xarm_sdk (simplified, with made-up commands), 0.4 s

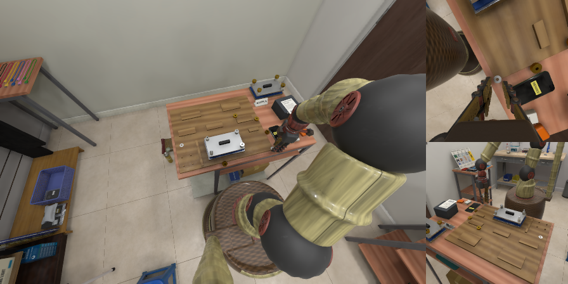R 318 -231 44, 0 0 -100, 94 -34 0, 27. Camera 37 176 763, 46 -10 -88, -21 -98 0
arm.set_servo_cartesian([318.1, -230.9, 43.7, 179.8, -0.1, 69.9])
arm.set_gripper_position(174)

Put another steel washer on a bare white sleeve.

arm.set_servo_cartesian([318.9, -232.2, 34.5, 179.9, -0.1, 71.4])
